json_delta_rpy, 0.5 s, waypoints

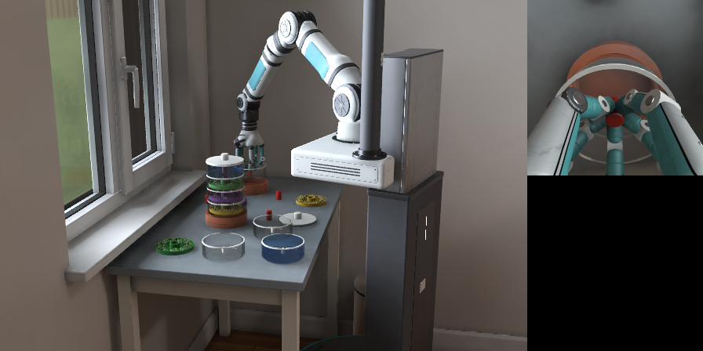R 600 -242 88, 0 0 -100, 68 -74 0, 11, tips 0 -14 144, 13 -4 144, 7 11 143, -8 11 144, -13 -5 143. Base. Camera -721 1758 713, 51 -82 -26, -85 -53 -1

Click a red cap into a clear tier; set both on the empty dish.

{"arm": {"position": {"x": -0.3, "y": -0.7, "z": -20.6}, "rotation": {"roll": 0.5, "pitch": -0.1, "yaw": 0.0}, "grip": 0.14, "thumb": {"thumb_x": 0.0, "thumb_y": 26.4, "thumb_z": -20.2}, "index": {"index_x": -34.9, "index_y": 10.1, "index_z": -32.7}, "middle": {"middle_x": -20.8, "middle_y": -29.9, "middle_z": -32.3}, "ring": {"ring_x": 23.1, "ring_y": -29.6, "ring_z": -33.6}, "little": {"little_x": 35.0, "little_y": 11.4, "little_z": -32.0}}, "base": {"forward": 0.6, "left": 0.0, "turn_left": 0.0}}
